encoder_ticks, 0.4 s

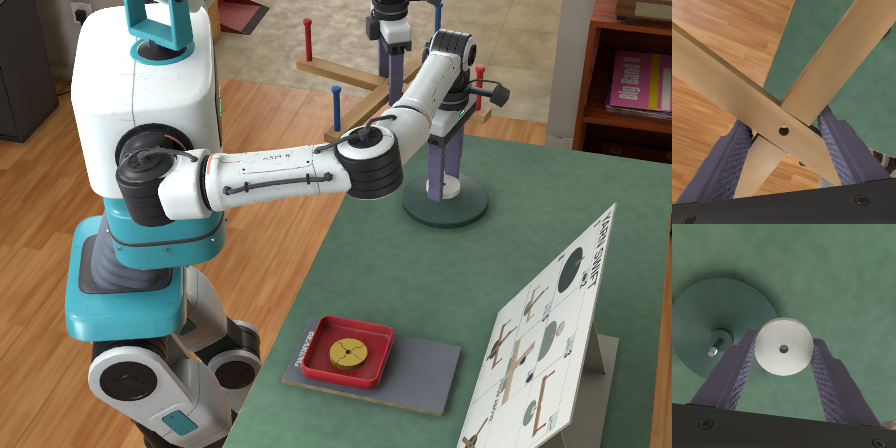R joints 98 13 -91 73 -82 94 -83, 517 -41 106, -1 -1 -100, -60 -80 1, 55. L joints 109 52 -105 98 -79 89 50, 474 281 103, 0 1 -100, 10 -99 -1, 67. Torso joints 338. Base. Camera 196 -1440 1183, 7 77 -63, 99 -12 -3
3167,2193,1012,2875,1116,3115,1100,55,3292,2642,850,3166,1153,3059,2620,67,338,0,0,2048

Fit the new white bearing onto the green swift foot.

3156,2019,1010,2664,1103,3105,1081,45,3294,2642,852,3166,1154,3061,2621,57,338,0,0,2048
